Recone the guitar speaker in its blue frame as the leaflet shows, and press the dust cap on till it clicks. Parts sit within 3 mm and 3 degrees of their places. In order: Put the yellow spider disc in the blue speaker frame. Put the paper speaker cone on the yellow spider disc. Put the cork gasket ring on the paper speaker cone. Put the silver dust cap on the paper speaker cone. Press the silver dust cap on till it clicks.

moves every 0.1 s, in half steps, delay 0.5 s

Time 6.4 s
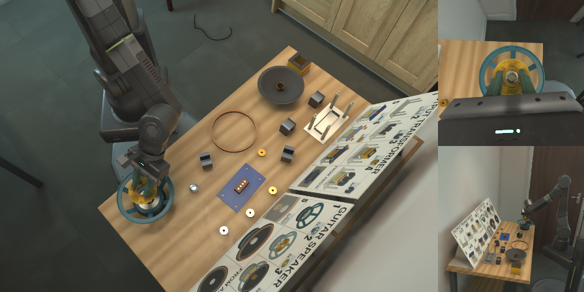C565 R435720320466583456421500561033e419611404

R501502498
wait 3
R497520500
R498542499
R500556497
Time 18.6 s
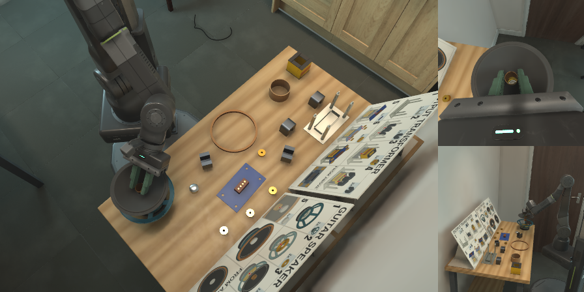C565 R435714319467573440413500549026e415610408

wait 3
R500520500
R501540498
R500550497
R498546499
R499534502
R500524500
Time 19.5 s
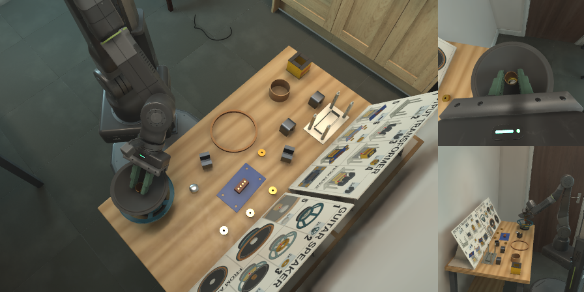C565 R435716319467573440413500549026e416610407

R499518502
R499518502
R499518502
R498518499
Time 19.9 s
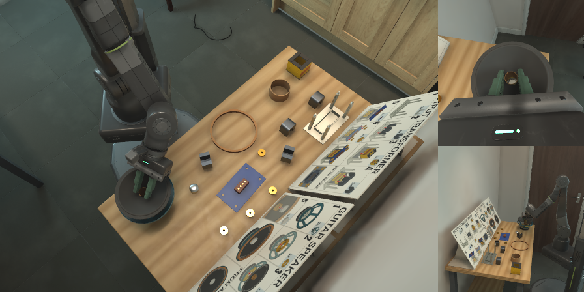C565 R436725319466573440413500549026e422612400

R498518499
R500516500
R499510502
R499504502500500500510
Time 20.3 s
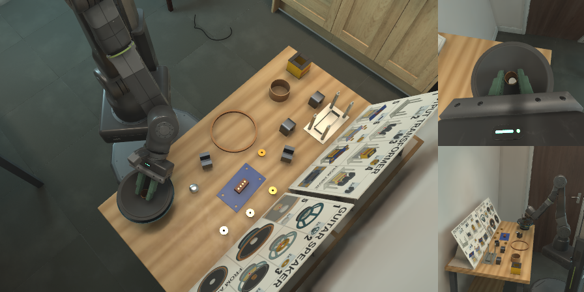C565 R436729319467573440413500549026e425613397

R499500502500500500509
hold
hold
hold
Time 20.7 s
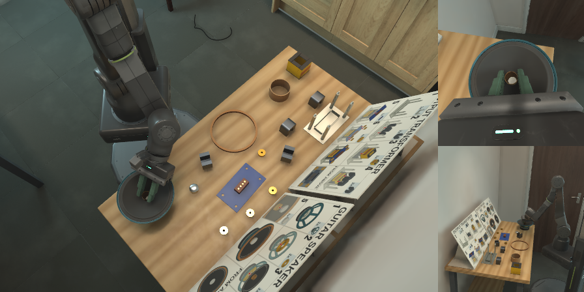C565 R435732319467573440413500549026e427614394

hold
hold
hold
R501478498
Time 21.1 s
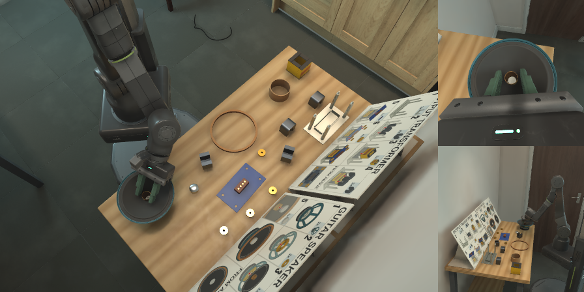C565 R435733319467573440413500549035e427614394

R508458499500498500493
R541454499498492499500
R576464500500488500500
R596476516501482498500
R600484536501478498500
R597490551500476500500
R595494557501476498500
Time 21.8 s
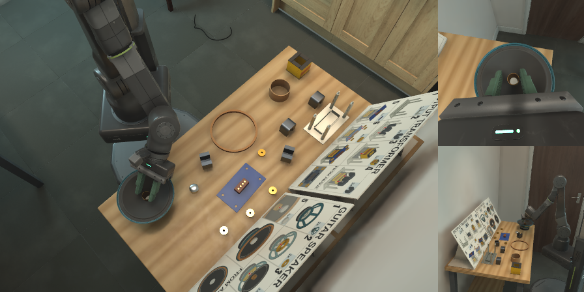C565 R439726319468573439411500547035e424612399

R594496562501474498500
R591498565501472498500
R588502570503472500500
R584504572503470500500
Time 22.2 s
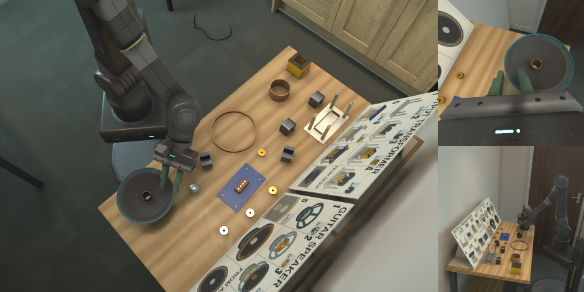C565 R460722325477573436406500533028e428612403

R584506574503470500500
R581510575501470498500
R579514578501470498500
R577514581503472500500
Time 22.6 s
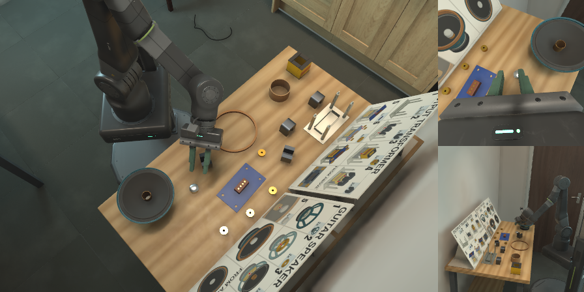C565 R482722341492574433401500511028e431612408

R571516585503472500500
R567522587503472500500
R562528587503474500500
R553534588503478500500
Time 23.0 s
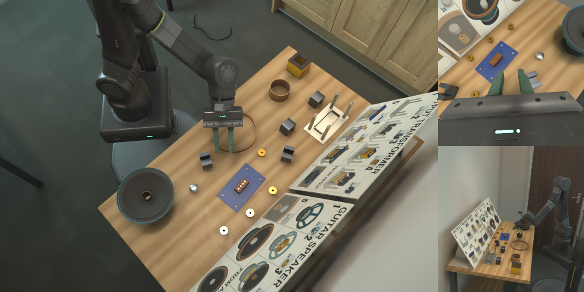C565 R500724357507574433401500490028e436613412

R538538585501480498500
R523542578501482498500
R506538558502488501500
R496528535502492501500
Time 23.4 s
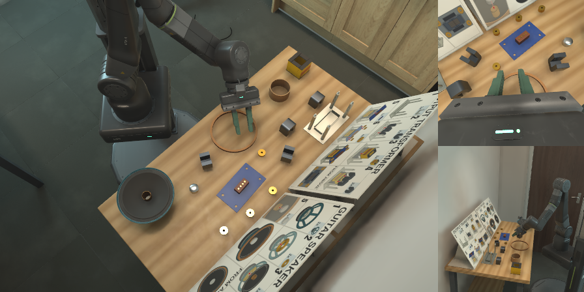C565 R513728373518575436404500473028e443616417

R495514514
hold
hold
hold
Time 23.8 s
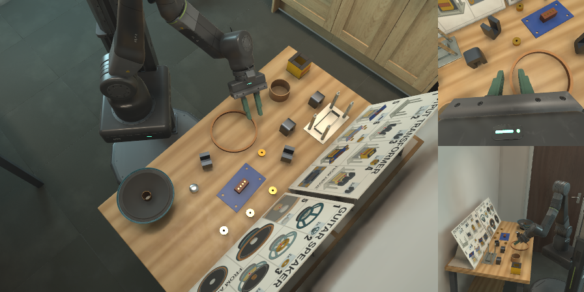C565 R519736390525575439408500461028e451619424

hold
hold
hold
hold
R502510484
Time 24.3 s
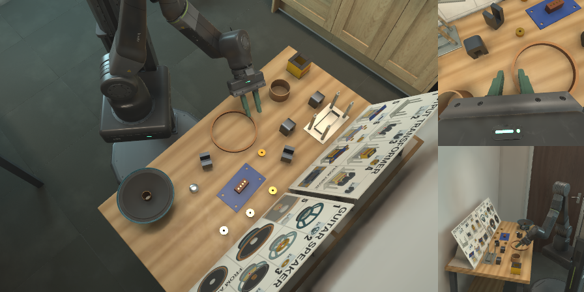C565 R518738392526575440408500460028e452619424

R506522472
R505526476
R503522487
R499520494
R498518499
R498512499
R498504499
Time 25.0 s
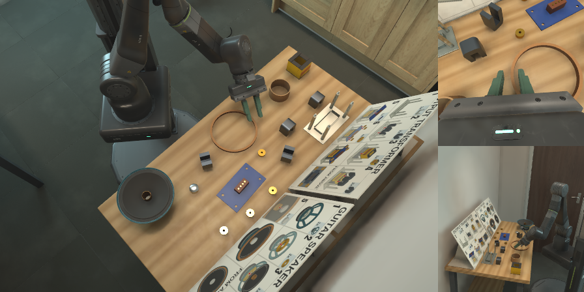C565 R520742388526576440408500460028e456621423

hold
R497498500500500500478
hold
hold
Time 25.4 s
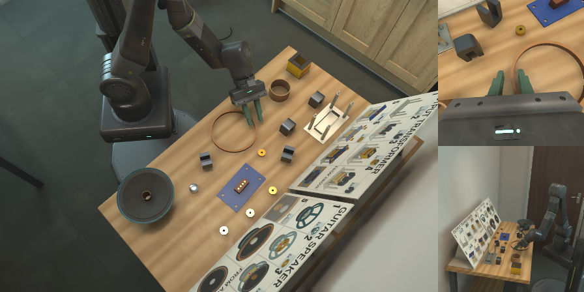C565 R520746387526575440408500460028e459623422

hold
hold
hold
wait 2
R502476494501502498500
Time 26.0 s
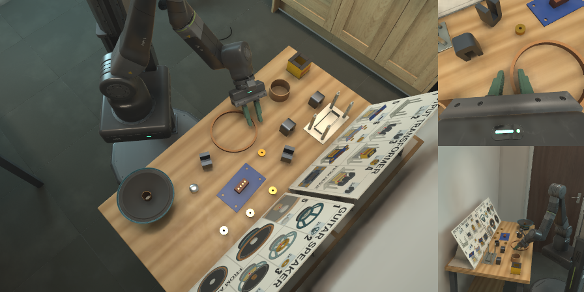C565 R520746387526575440408500460006e459623422

R507452485501504498500
R502432464500510500500
R495426441497514500500
R478428423498518499500
R463438414500520500500
R451452410500522500500
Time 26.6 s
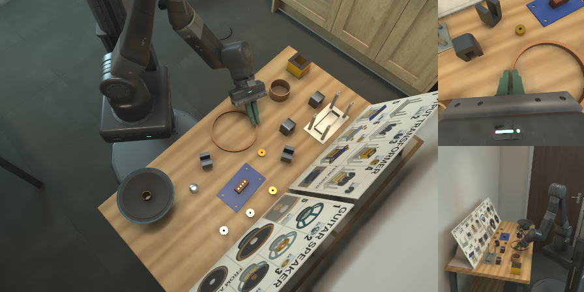C565 R520743386526576440408500461006e455621422

R442462408497524500500
R435470410497526500500
R430474411500526500500
R427480411500528500500
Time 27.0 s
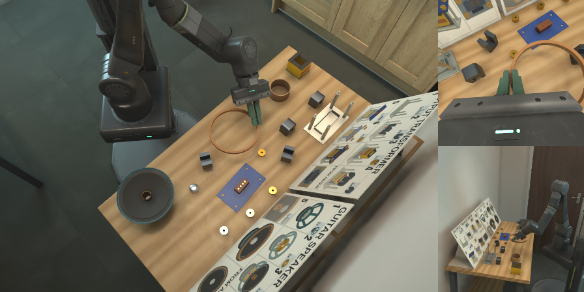C565 R518728374519576437404500471006e444616416

R426484413500528500500
R423488416497526500500
R419492418497526500500
R417496421499526502500
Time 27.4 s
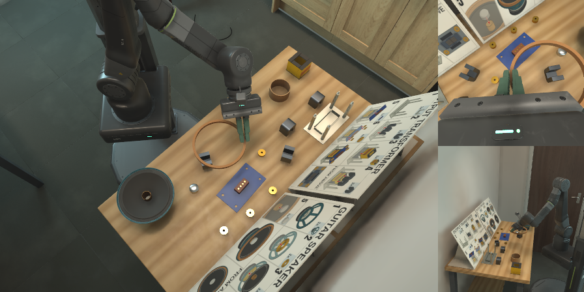C565 R505720354508576435401500488006e436614411

R415498423500524500500
R413502426498522499500
R409506431497522500500
R408510442499520502500
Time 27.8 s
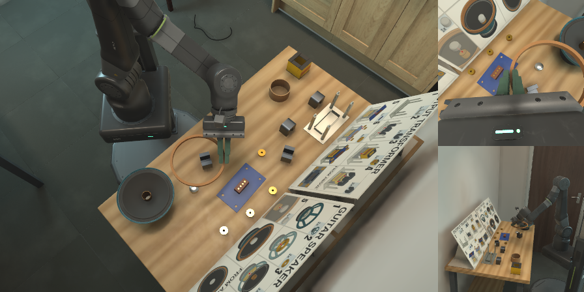C565 R489717336495576435400500507006e432613406

R416514456500516500500
R433514476500510500500
R454510490499506502500
R476506499
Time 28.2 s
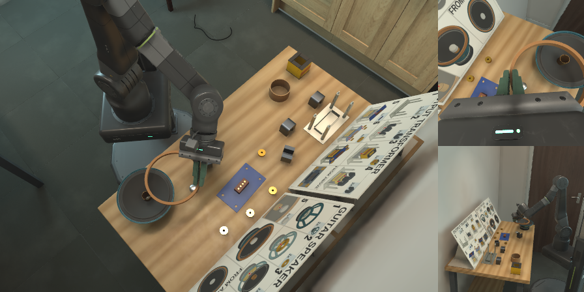C565 R471717320484576437403501525006e429613401

hold
hold
hold
hold
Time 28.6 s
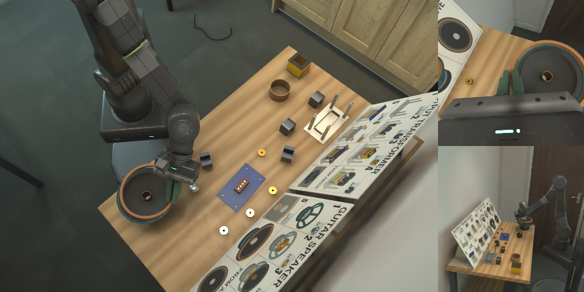C565 R455720312478576438406500534006e426613399

hold
R500500503
hold
hold
hold
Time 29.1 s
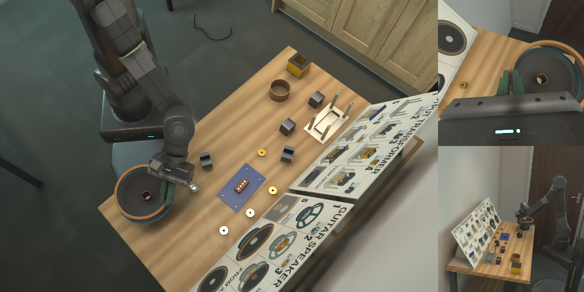C565 R454720312477575438406500535006e426613398

R497512500
R497526500
R497528500
R497522500
R499516502
R499514502
